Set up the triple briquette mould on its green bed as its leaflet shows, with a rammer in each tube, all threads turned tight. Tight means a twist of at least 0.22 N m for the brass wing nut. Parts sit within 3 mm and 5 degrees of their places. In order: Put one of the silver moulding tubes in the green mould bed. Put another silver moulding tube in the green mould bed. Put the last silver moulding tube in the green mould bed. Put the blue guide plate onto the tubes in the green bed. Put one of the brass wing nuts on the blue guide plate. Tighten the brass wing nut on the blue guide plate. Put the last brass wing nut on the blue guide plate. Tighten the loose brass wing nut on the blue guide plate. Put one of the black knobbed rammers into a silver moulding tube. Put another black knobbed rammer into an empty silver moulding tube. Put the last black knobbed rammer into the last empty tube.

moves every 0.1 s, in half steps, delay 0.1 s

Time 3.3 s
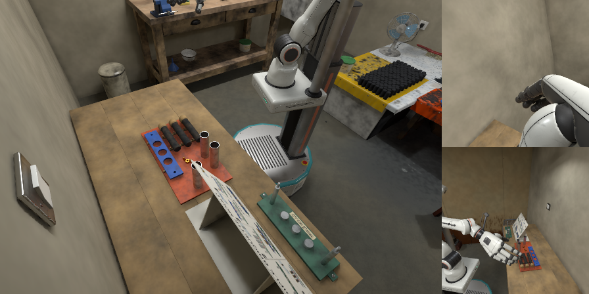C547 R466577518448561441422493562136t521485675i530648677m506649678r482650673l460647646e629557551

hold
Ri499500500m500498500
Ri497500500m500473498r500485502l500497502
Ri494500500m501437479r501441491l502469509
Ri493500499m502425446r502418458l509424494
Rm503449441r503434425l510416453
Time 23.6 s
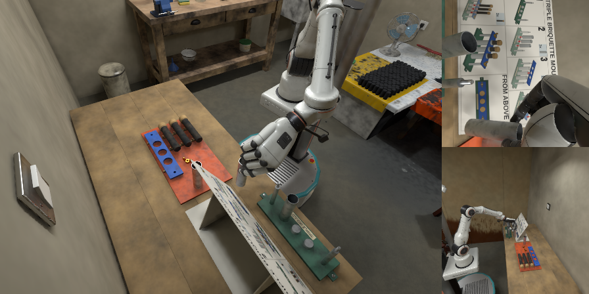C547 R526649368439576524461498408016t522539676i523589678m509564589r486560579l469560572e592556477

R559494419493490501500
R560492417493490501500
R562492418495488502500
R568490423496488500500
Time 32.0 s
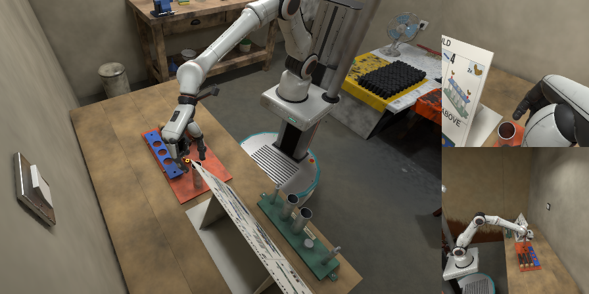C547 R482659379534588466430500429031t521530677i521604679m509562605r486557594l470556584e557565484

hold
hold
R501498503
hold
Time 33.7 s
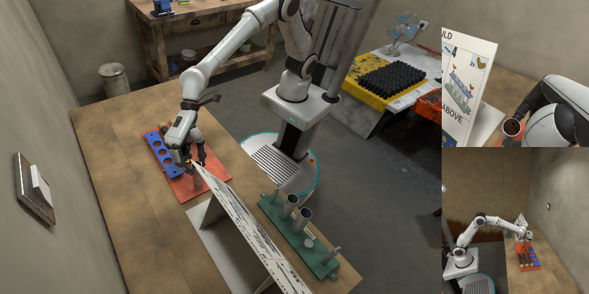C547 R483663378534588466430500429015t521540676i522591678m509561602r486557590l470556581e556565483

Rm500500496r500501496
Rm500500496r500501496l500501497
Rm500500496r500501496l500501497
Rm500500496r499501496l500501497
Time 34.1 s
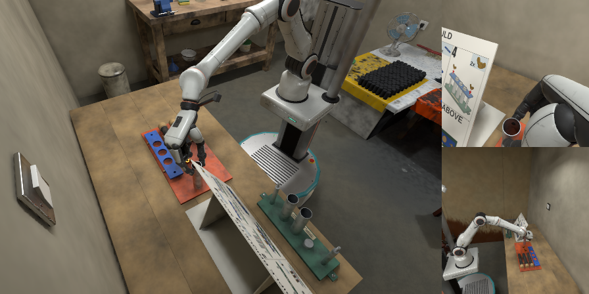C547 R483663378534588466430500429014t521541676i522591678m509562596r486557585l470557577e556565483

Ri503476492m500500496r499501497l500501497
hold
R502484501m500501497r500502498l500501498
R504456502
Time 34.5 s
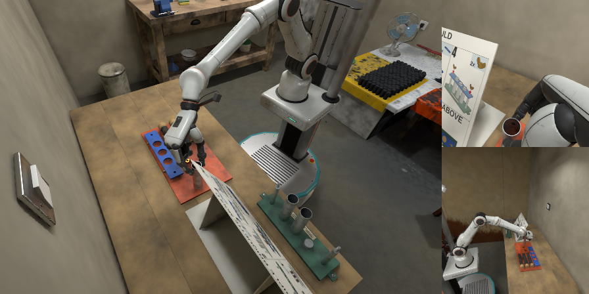C547 R483662378534588466430500429014t521541676i522591678m509562591r486558581l469559573e556565483

R517434505503498499500m500502499r500502499
R544426514509494495500
R569430517515492491500
R583440514517492490500
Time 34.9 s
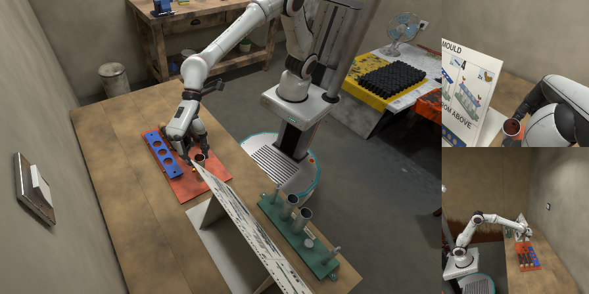C547 R488651379536588469431503428015t521541676i522591678m509564589r486560580l469559572e562561486

R587454496517490492500
R588466468514490493500
R581478443509490495500
R573488427501488498500
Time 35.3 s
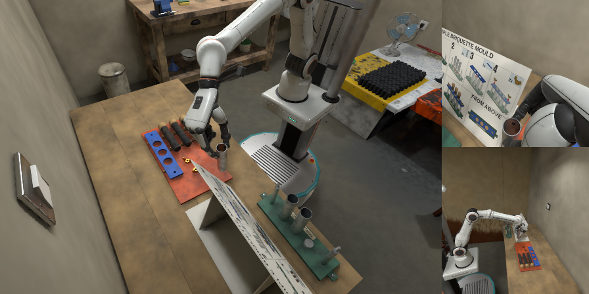C547 R506641379542589480435514425015t521541676i522591678m509564589r486560580l469559572e571557488

R569494421497488501500
R564498421496490500500
R565498424494492499500
R568500423493492501500
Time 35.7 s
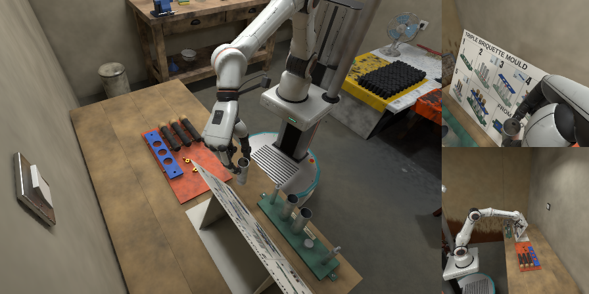C547 R521639361543589484441515420015t521541676i522591678m509564589r486560580l469559572e572559480

R568498423492494503500
R567500420492494503500
R564502421491494505500
R565504419487496505500
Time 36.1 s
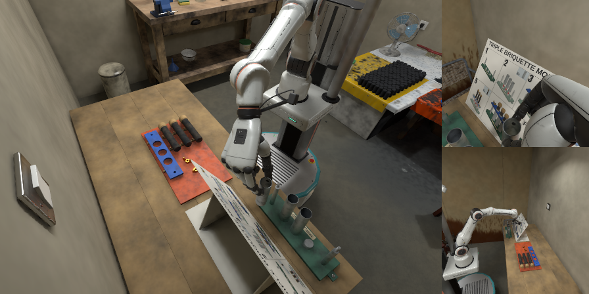C547 R536640344543589484446511416015t521541676i522591678m509564589r486560580l469559572e574562472

R567506424485496504500
R570506432486496503500
R580506445488496502500
R592508463491496501500
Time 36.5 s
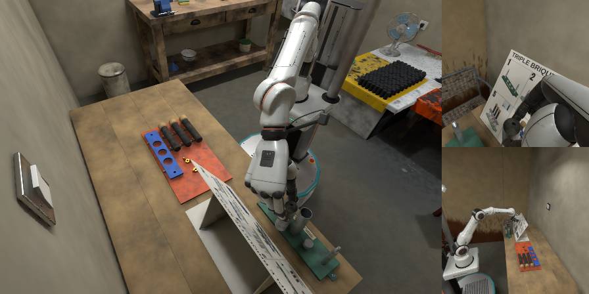C547 R551642326541589479450502414015t521541676i522591678m509564589r486560580l469559572e578566464

R592516483494496499500
R580530502496496498500
R557544509499496497500
R527550507
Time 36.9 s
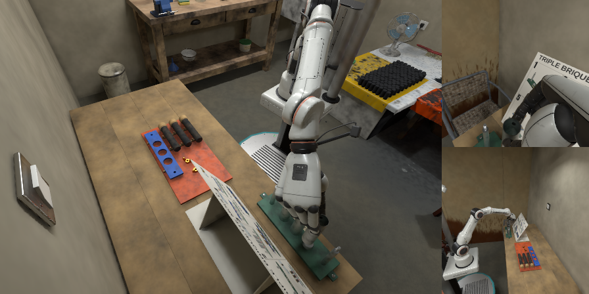C547 R571646321541588477453499412015t521541676i522591678m509564589r486560580l469559572e584566463

R505542504499500497500
R498520504
hold
hold
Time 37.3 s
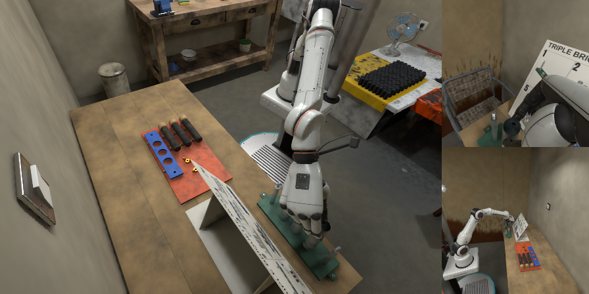C547 R574655321543587477454500411015t521541676i522591678m509564589r486560580l469559572e584567461

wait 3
R498496504
hold
hold
R500496504
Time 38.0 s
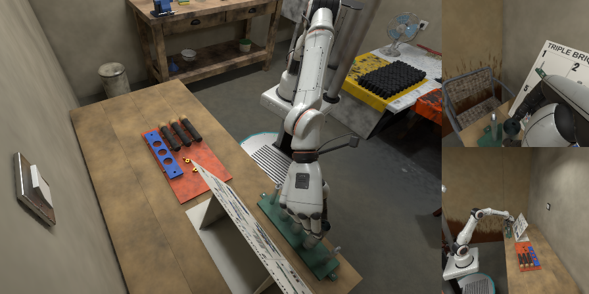C547 R574655321543587477454500411015t521541676i522591678m509564589r486560580l469559572e584567461

hold
R500498504
R499506506
R499512508
R499514506
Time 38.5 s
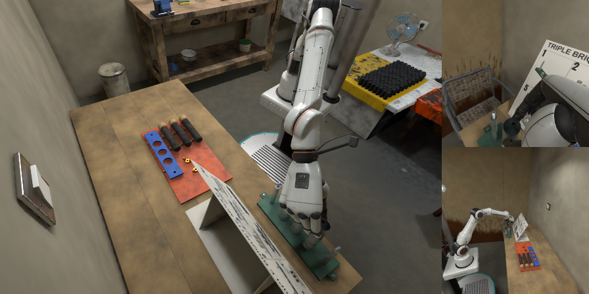C547 R574656322543587477454500411015t521541676i522591678m509564589r486560580l469559572e584566462

R500512504
R499512502
R499512502
R498512504
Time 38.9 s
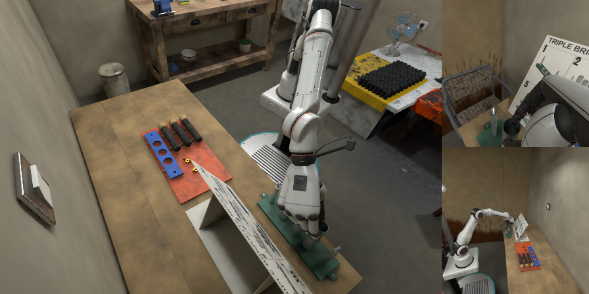C547 R574659322543587477454500411015t521541676i522591678m509564589r486560580l469559572e584567461

R500512504
R501506503
hold
hold
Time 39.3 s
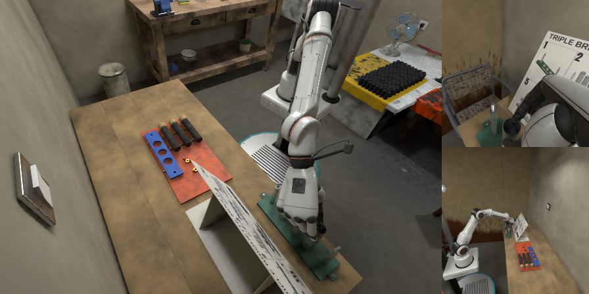C547 R574662322543587477454500411015t521541676i522591678m509564589r486560580l469559572e584568460

Rt502513497i502487497
Rt500501500i500499500
Rt500499500i500501500
Rt500499500i500501500
Rt500498500i500501500
Rt500498500i500502500
Rt500492500i500508500m500500503r500498503l500499502
Rt500492500i500509500m500499508r500497509l501497508
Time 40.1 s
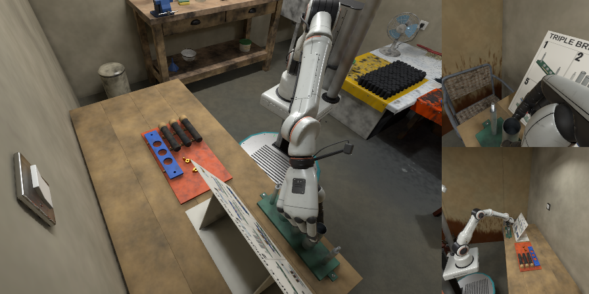C547 R574662322543587477454500411021t521537677i522595678m509564589r486560580l469559572e584568460

Rm499499508l500499506
Rm499500509r500499504l500499503
R498492504m500499507r500500503l501498504
R490470509t500494500i499505500m500498505r500500503l501498504
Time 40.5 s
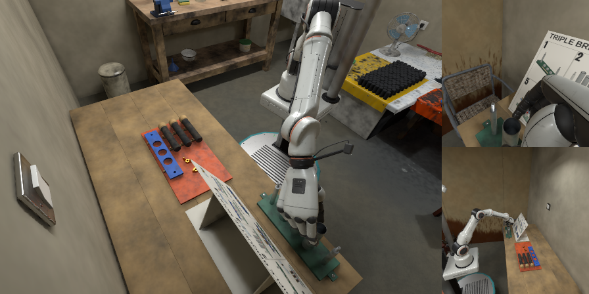C547 R574662322543587477454500411032t521530676i522603678m509563601r486557588l469557579e584568460

R476444516m500500503r500500503l501499504
R460426522499502502500m500500502r500500503
R445424526499502502500r500500503l500500502
R432432532497504501500
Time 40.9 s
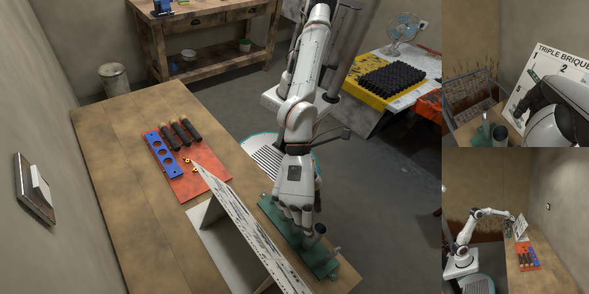C547 R567650326542588476453499412039t521524676i521608678m509562605r486557593l470555584e583565464

R419442537497506503500
R412444538496508505500
R411448540496508505500
R409450539496508505500
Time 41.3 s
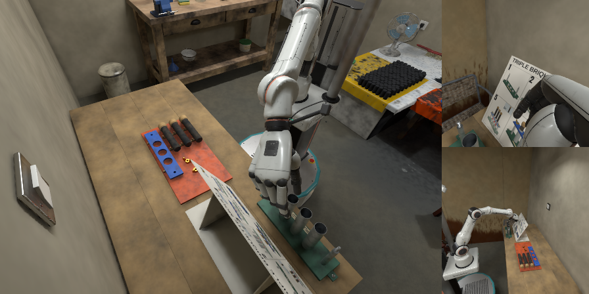C547 R549637333538588471448495415039t521524677i521608678m509562605r486557594l469555585e580561472

R412448538496510505500
R413448536496510505500
R409448539496510505500
R411452540496510505500
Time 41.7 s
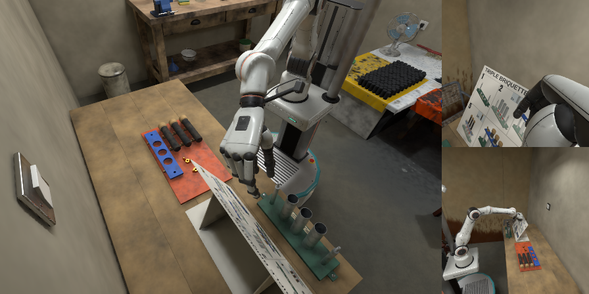C547 R529626340533588465442490419039t521524677i521608678m509562605r486557594l469555585e577558478

R409454539495510507500
R408460541495510507500
R408468543498510506500
R404478546498510504500
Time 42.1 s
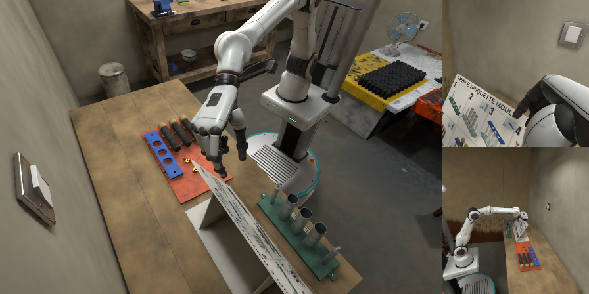C547 R508617349527588460437485424039t521524677i521608678m509562605r486557594l469555585e573558482

R403490548498512504500
R404502552499512502500
R407510554500512500500
R412524558502510501500
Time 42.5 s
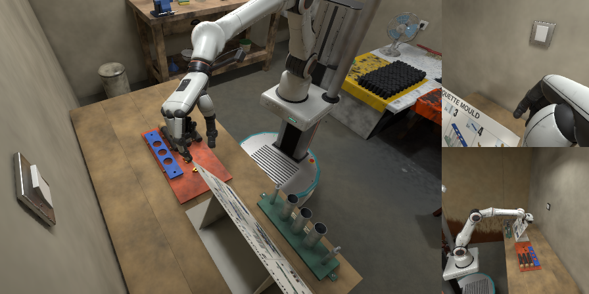C547 R487616359522588458431484429039t521524677i521608678m509562605r486557594l469555585e567559483

R416534560503510499500
R425542559503510497500
R432550562505510498500
R437558565506508496500
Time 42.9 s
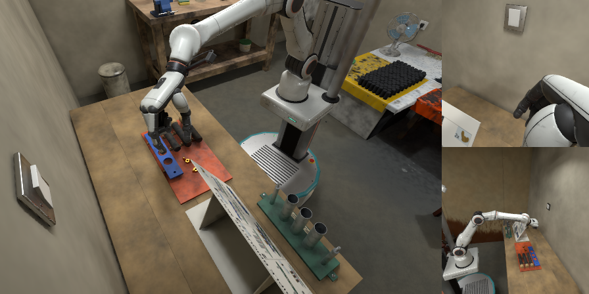C547 R469625371521588458426487434039t521524677i521608678m509562605r486557594l469555585e560563484

R444560565506508496500
R445566568507508494500
R447564567507508494500
R447566567506508496500
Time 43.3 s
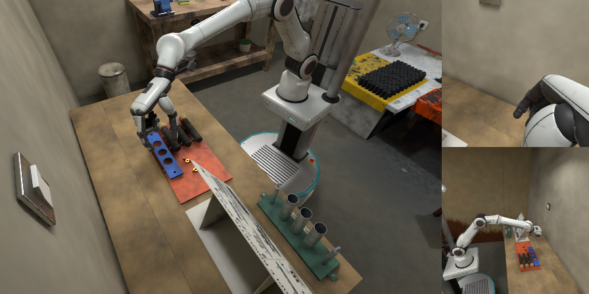C547 R456639386522589461422493438039t521524677i521608678m509562605r486557594l469555585e553566486

R447564567505508498500
R445564568505508498500
R446564566505508498500
R451568559505508498500
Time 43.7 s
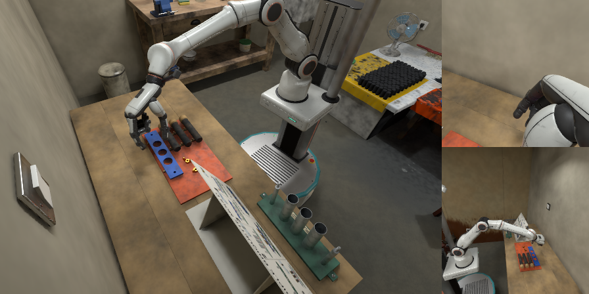C547 R443654401523590463418497443039t521524677i521608678m509562605r486557594l469555585e545571489

R457574555503508499500
R473574536503506499500
R489566515
R499540502
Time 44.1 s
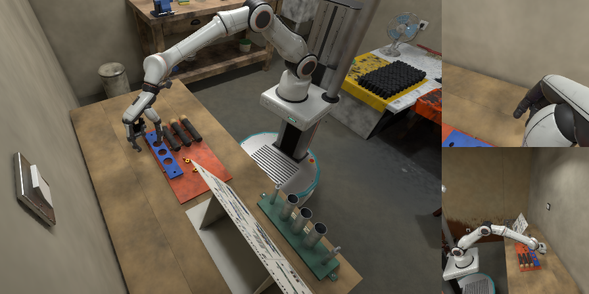C547 R435670410523590464416500446039t521524676i521608678m509562605r486557594l469555585e537578491

hold
hold
hold
hold
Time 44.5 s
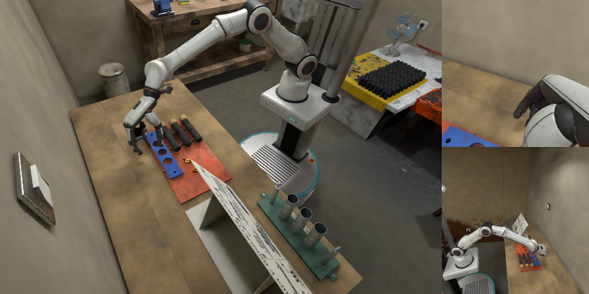C547 R435673410523591464415500447039t521524676i521608678m509562605r486557594l469555585e535580490

hold
hold
R503498499
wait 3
R500516500499500502500
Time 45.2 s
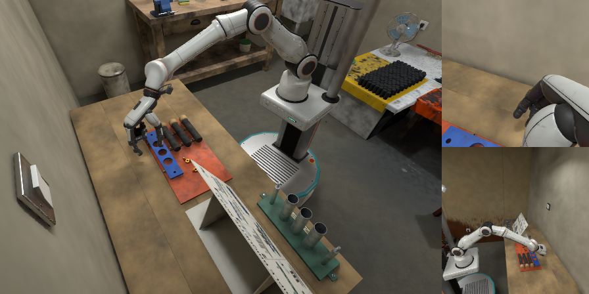C547 R435673410523591464415500447039t521524676i521608678m509562605r486557594l469555585e536580490

R500536500
R500544500
R500540500
R500530500
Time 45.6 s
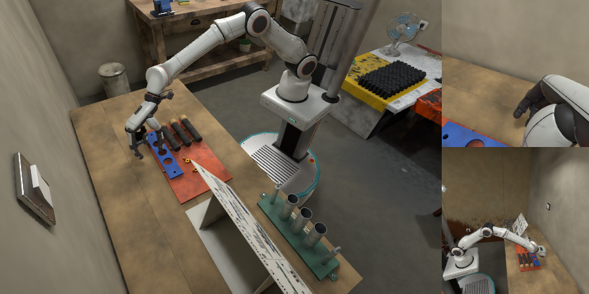C547 R435680410522591464416499446039t521524676i521608678m509562605r486557594l469555585e534582489

R497520497
R487508490
R478502486
R479498489
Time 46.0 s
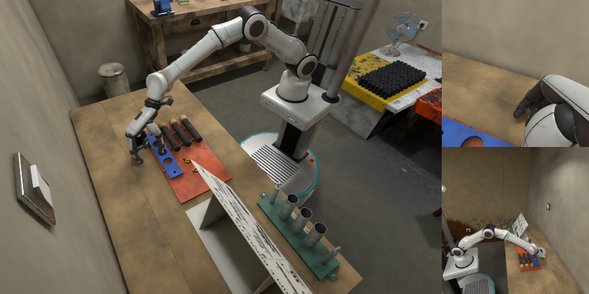C547 R433685408522591464416499446040t521523677i521608678m509562605r486557594l469555585e531586488

R486498492
R495496496t500502500
R504492502
R509482504
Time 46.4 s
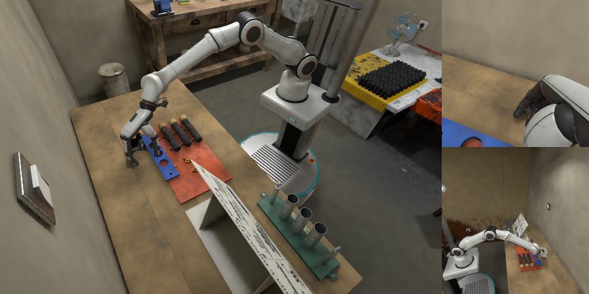C547 R429685407522591464416500446040t521523677i521608678m509562605r486557594l469555585e529590487

R514476508
R524478515
R534482521t500499500
R541492526
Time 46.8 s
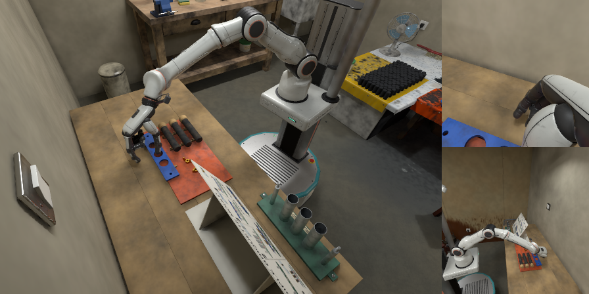C547 R432681408522591464415499447039t521525677i521608678m509562605r486557594l469555585e532584488

R541504526
R528516516
R512524507
R502522501
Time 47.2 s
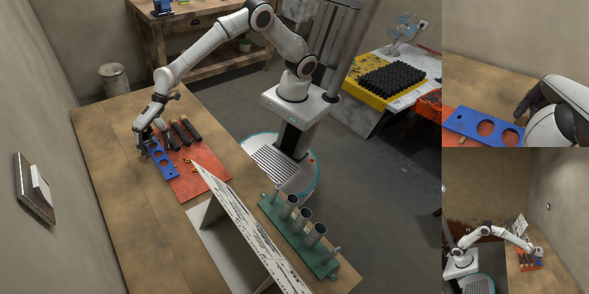C547 R440682413521591464415498447040t521524677i521608678m509562605r486557594l469555585e537578491

R502514501
R502504501
hold
hold
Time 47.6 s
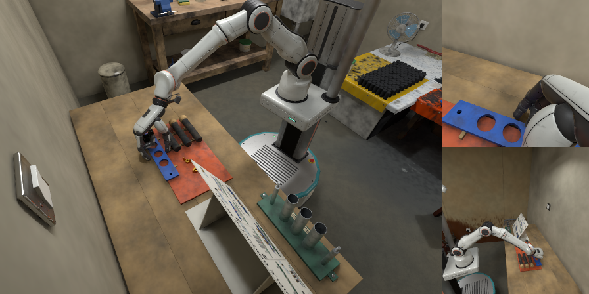C547 R440685413522591464415499447039t521524677i521608678m509562605r486557594l469555585e536579490

Rt500506500i501493500
Ri500493500
Ri500493500
Rt499500500i499494500
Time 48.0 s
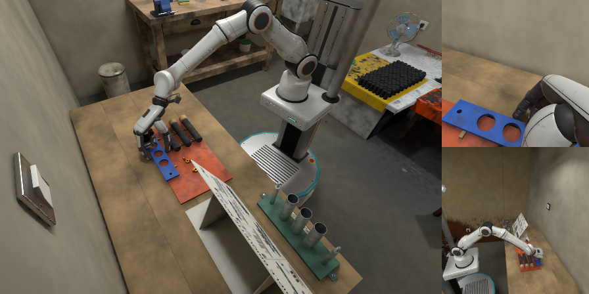C547 R440685413522591464416500446034t522527677i522603678m509562605r486557594l469555585e536579490

Rt500505500i501494499
Rt500516497i502484496m500500497r500501496l501501497
Rt501527494i503476493m500499495r500500496l501501496
Rt501530493i503474493r500500496
Rt501531493i503474493m500500495r499500496l501501496
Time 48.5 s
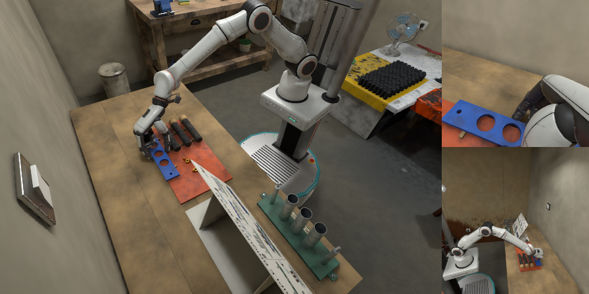C547 R440686413522591464416500446031t522528677i522599678m509561602r486558591l470556582e536579490

Rt501529494m500500495r499500496
Rm500500496r500501496l501501497
Ri504474493m500500496r500501496l500501497
Rm500500496r500501496l500501497
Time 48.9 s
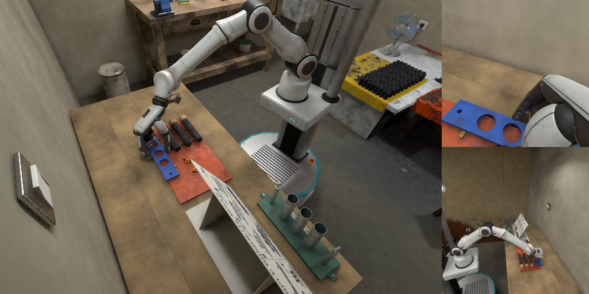C547 R440686413522591464416500446031t522528677i521599678m509561596r486558586l470557578e536580490

hold
Rm500501497r500501497l500501497
R502484501
R502456501m500502498r499502498
